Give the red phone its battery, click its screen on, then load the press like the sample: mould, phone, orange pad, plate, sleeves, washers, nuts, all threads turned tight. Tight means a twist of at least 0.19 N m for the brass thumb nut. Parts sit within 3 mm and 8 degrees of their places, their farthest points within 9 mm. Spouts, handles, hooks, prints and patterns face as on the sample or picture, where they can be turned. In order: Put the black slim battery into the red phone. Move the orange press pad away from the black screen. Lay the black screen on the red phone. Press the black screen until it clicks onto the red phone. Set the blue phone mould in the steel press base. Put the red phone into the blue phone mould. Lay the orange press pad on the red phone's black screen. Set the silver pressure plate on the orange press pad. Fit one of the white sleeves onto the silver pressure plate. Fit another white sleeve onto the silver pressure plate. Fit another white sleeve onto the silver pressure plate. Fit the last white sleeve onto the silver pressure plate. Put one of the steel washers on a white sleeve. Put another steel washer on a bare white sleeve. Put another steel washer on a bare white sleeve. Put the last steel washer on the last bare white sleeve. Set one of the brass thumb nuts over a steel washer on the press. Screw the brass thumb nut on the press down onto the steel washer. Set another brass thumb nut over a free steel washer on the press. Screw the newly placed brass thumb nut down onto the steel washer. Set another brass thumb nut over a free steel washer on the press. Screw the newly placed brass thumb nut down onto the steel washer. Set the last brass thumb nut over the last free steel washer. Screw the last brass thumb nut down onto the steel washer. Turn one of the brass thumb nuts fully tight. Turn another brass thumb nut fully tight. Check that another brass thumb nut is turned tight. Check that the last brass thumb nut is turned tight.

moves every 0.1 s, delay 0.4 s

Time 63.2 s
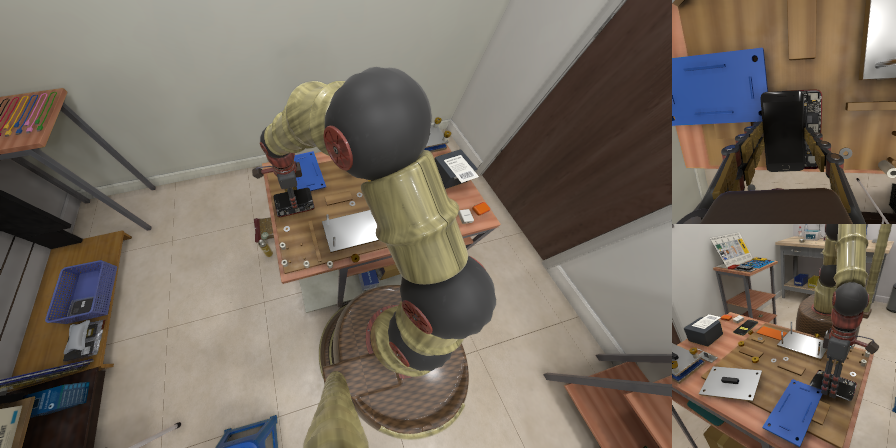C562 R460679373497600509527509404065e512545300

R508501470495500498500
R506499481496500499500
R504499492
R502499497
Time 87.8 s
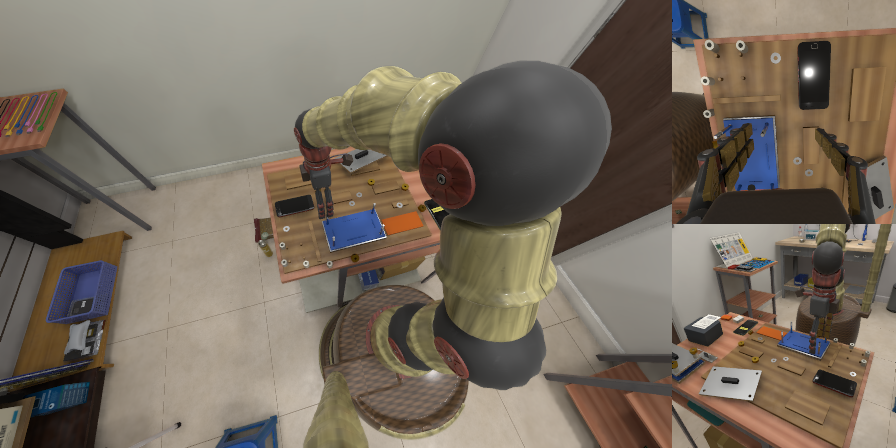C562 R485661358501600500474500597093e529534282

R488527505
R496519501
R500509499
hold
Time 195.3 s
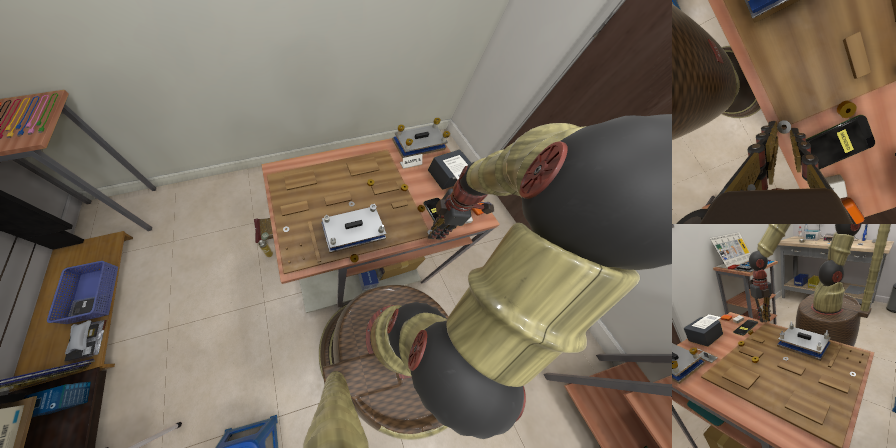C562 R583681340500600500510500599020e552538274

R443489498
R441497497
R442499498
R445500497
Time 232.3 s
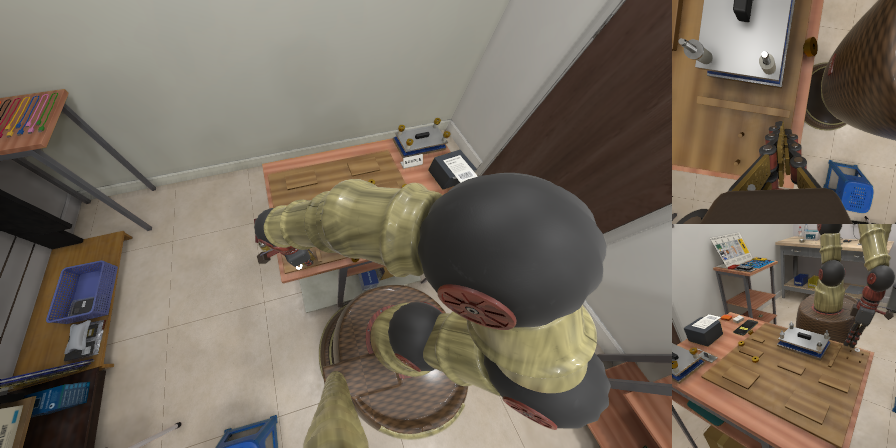C562 R478683313516598508545500411000e530542266

R500502499
R498500498
R494499496
R490499494
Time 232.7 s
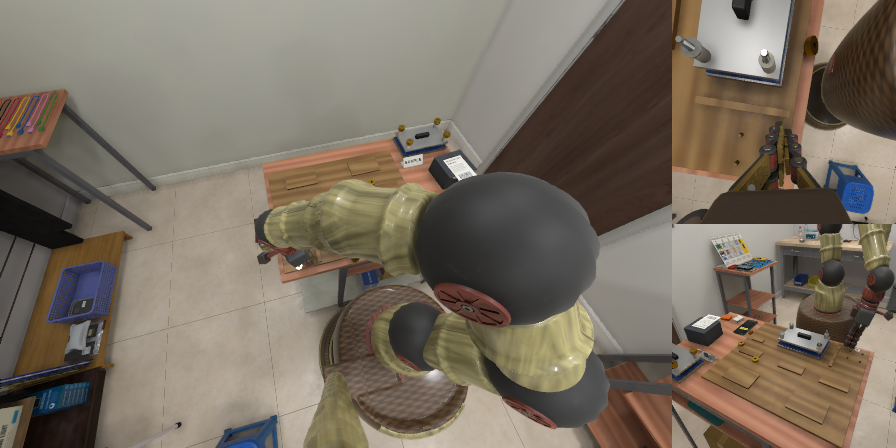C562 R478684313516598508545500411000e530543267

R487499493
R486499493
R488499494
R492499495
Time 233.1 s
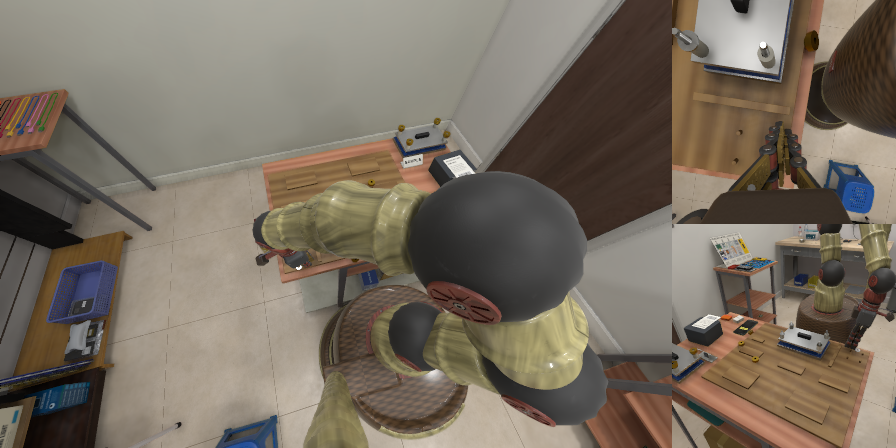C562 R476684312516598508545500411000e528543267

R496499497
hold
hold
hold
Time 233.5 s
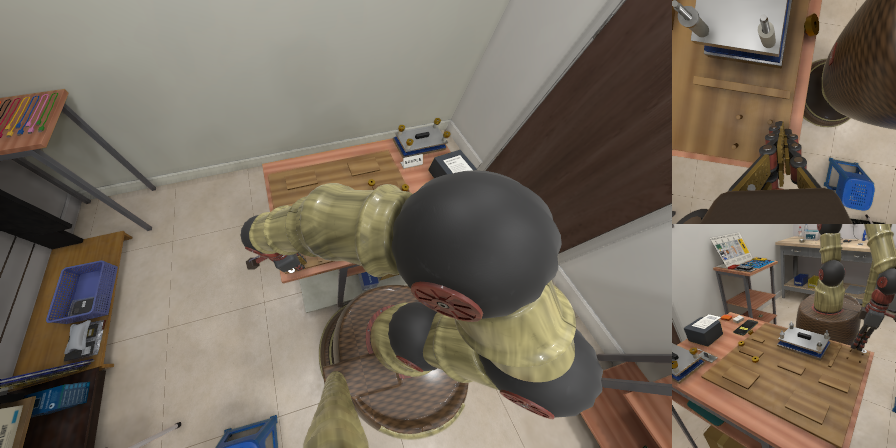C562 R470684310516598508545500411000e526544268

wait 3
R500499499500501500500
R498499498500502500500
R496499496500503500500
R494499496500504501500
R495499496500504501500
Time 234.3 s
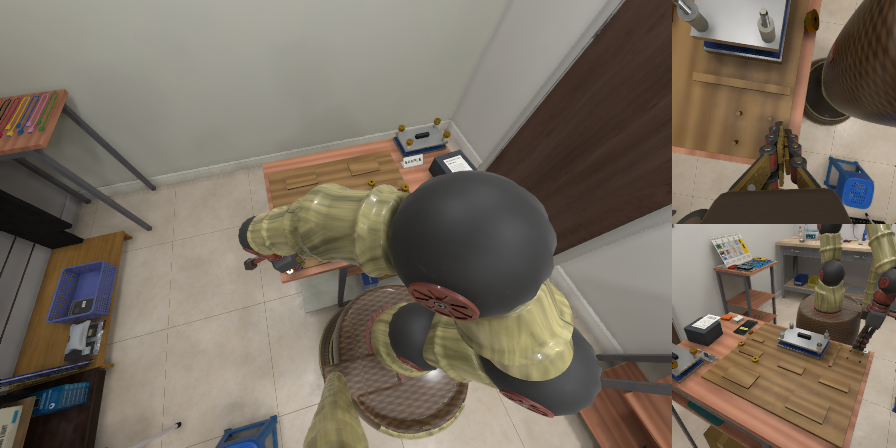C562 R470684310516598508545500411000e525544268

R497499497500503500500
R499499498
hold
hold
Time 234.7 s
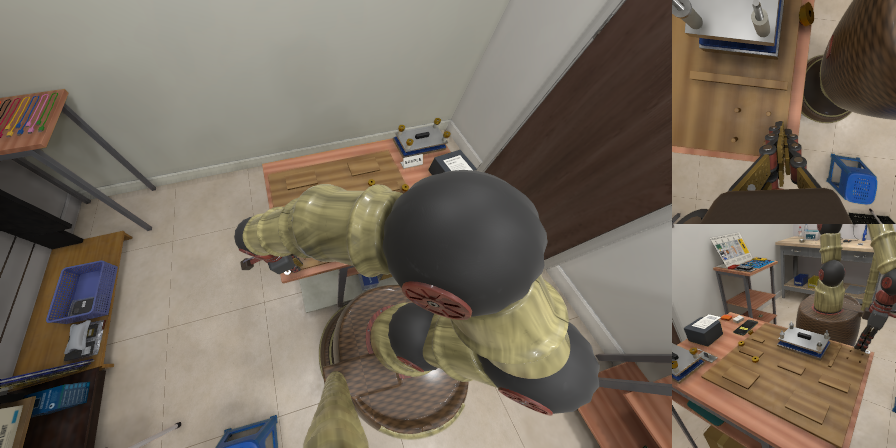C562 R467684308516598507541500409000e524544268

R501498500
R502496500
R502494501500498501500
R502492501500495501500
R502491503500490500500
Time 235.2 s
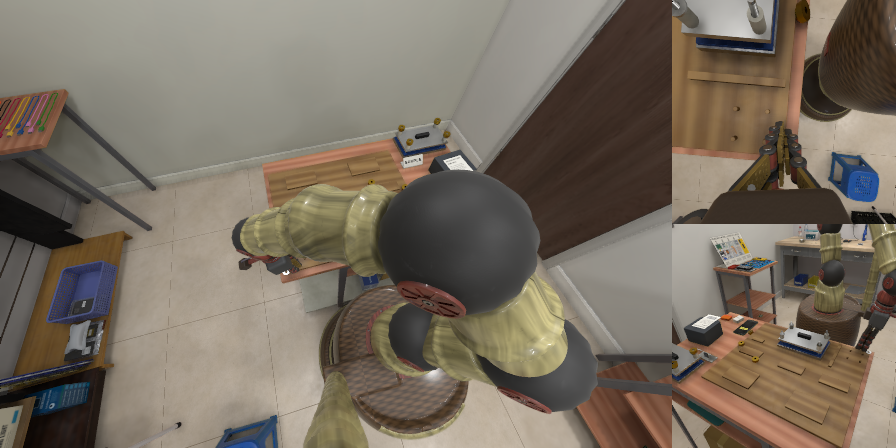C562 R467684308516598507539500408000e523544268

R502492504500485500500
R502495503500487500500
R503498502500492500500
R502499501
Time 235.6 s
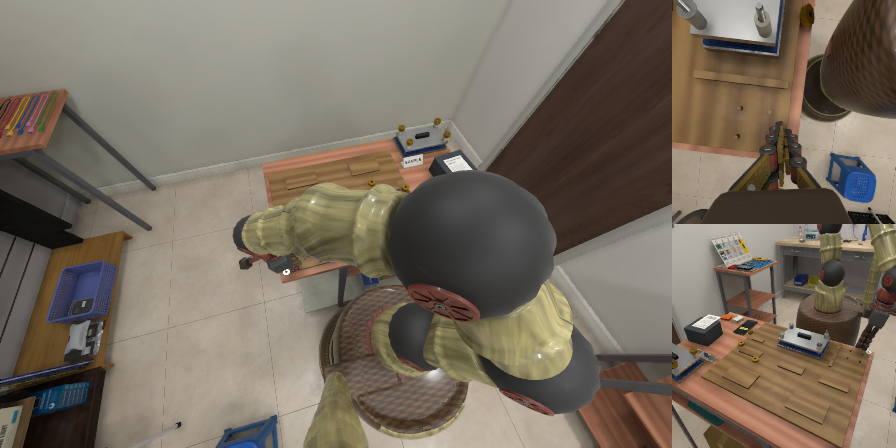C562 R467682309515599508543500410000e525543268

hold
hold
hold
hold
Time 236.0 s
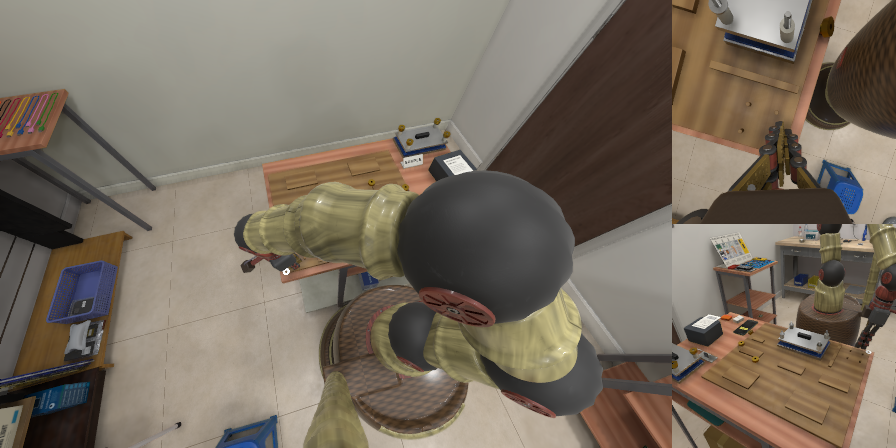C562 R468681310514599510557500418000e526543267

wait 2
R500496499500497500528
R499494498500492501500
R496494496498483502500
R494497493497475503500
R493498492496470504500
R493499492495469504500
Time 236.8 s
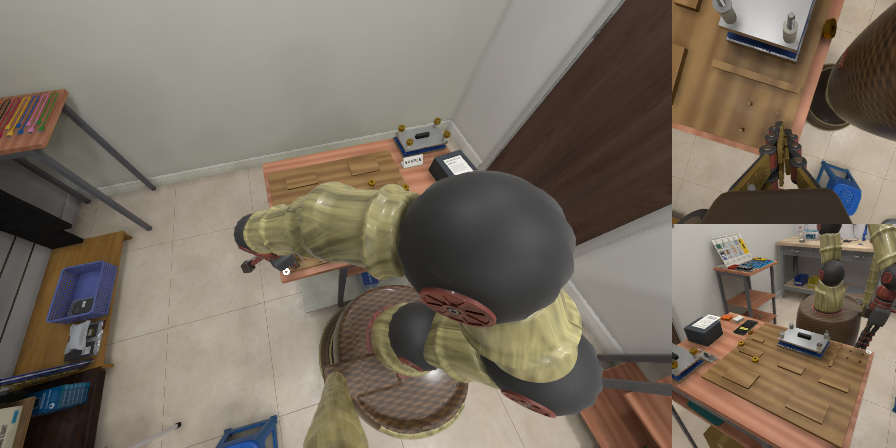C562 R467681310514599510559500419000e527543267

R493498493495468503500
R493499492495468502500
R493499492495469501500
R493499493495471501500
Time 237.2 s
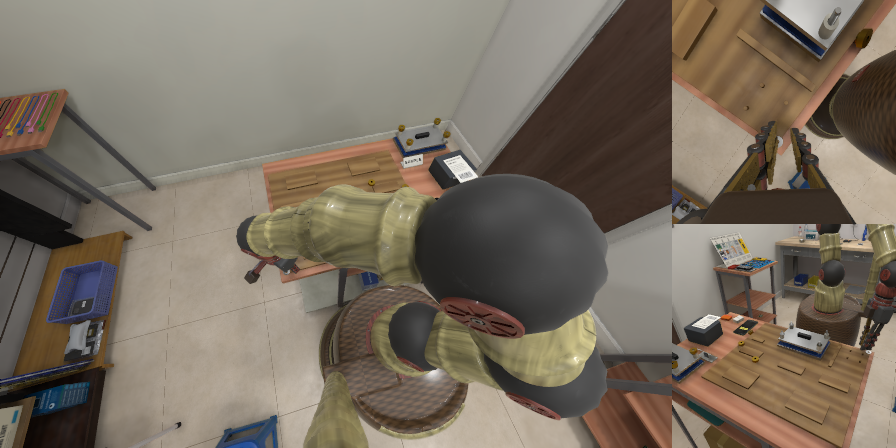C562 R465680308506599509584500446026e529542265

R495500495496479501500
R498502497498487501500
R500501498499494500500
hold
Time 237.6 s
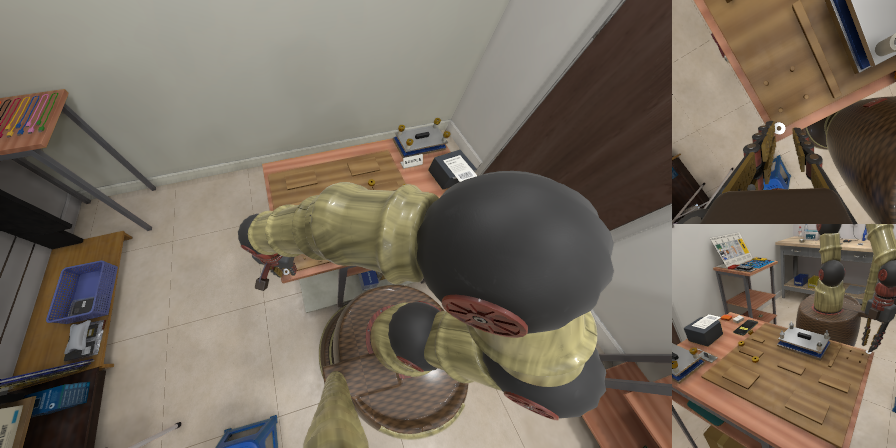C562 R461680305501600503599500488028e529541265

hold
hold
hold
hold
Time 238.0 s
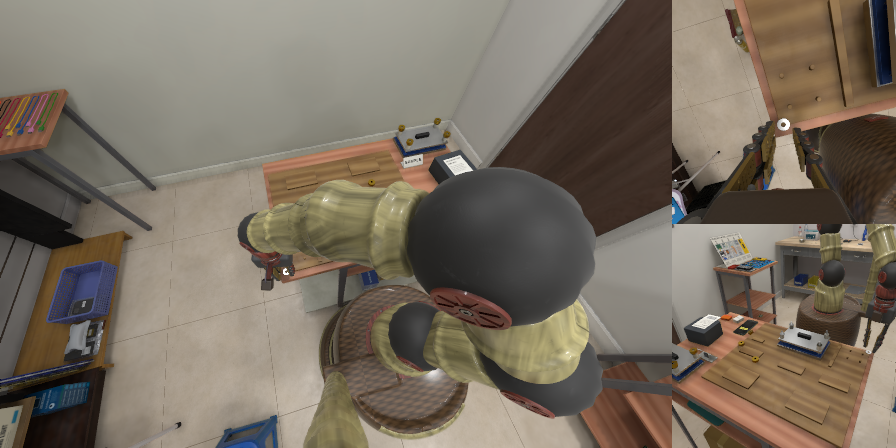C562 R460681304500600500600500505028e528541266

hold
R501501499500502500500
R501503499500504500500
R500505499500505500500
R500506500500504500500
R501507500500503500500
R501506499
R501502499
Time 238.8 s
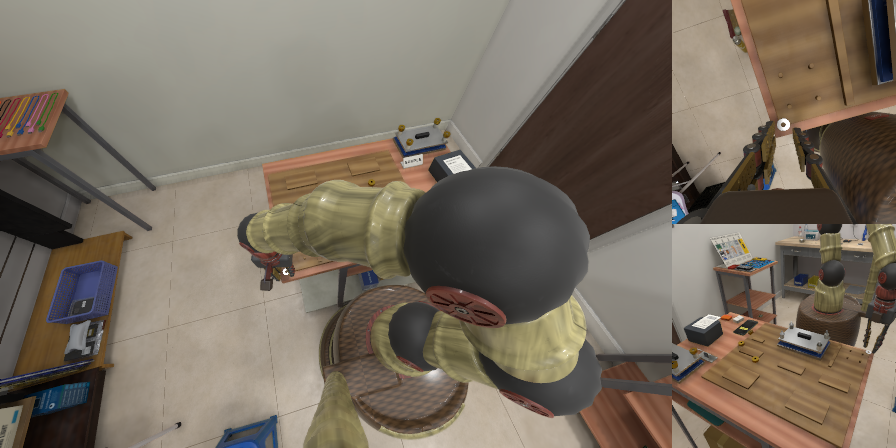C562 R460682304500600500600500502028e527541267

hold
hold
R501498499500500501490
hold
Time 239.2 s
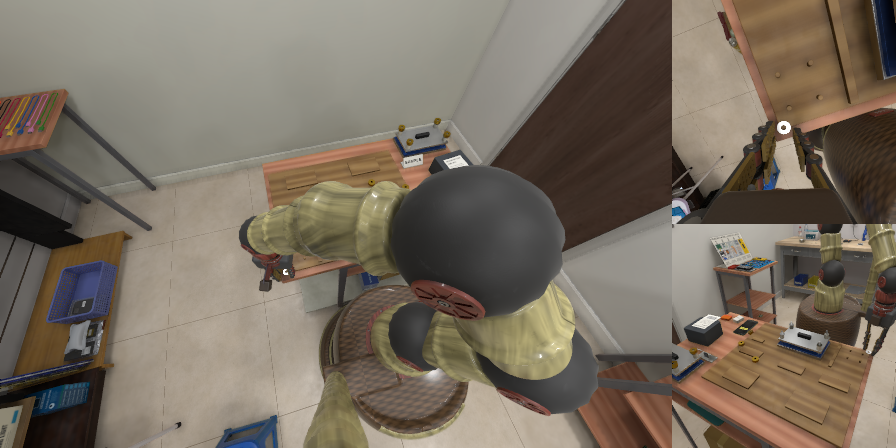C562 R460685304501600500600499497028e525542268

hold
hold
hold
hold
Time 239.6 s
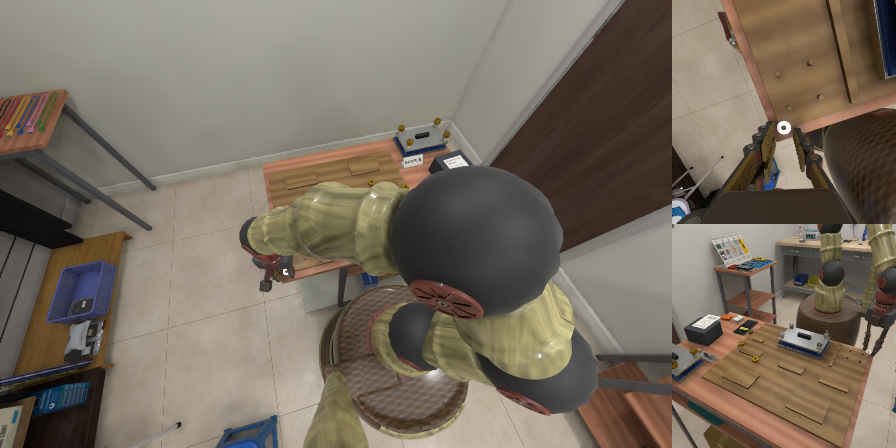C562 R460685304500600500600500497028e525542268

hold
hold
R501493500
R501484500
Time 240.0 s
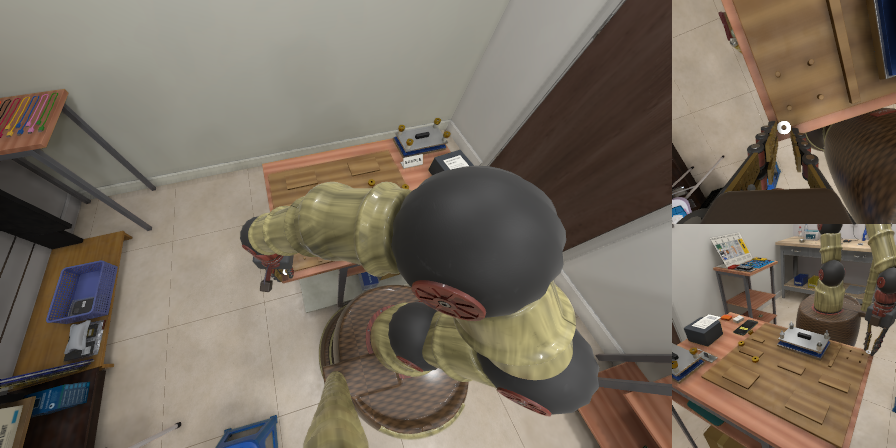C562 R460685304500600500600500497020e525542268

R501470499
R502460499
R506457502
R512462507
R524475515500500499500
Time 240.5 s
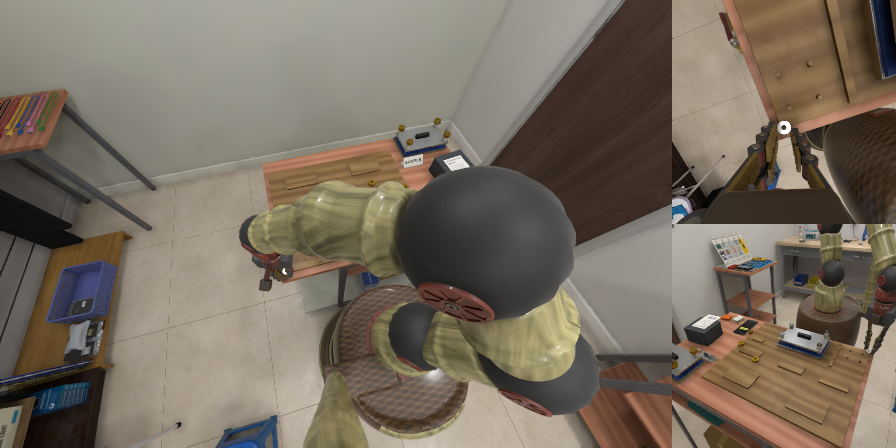C562 R460683304500600500600500497020e527542267

R535487522
R542495526
R545498528
R546499528
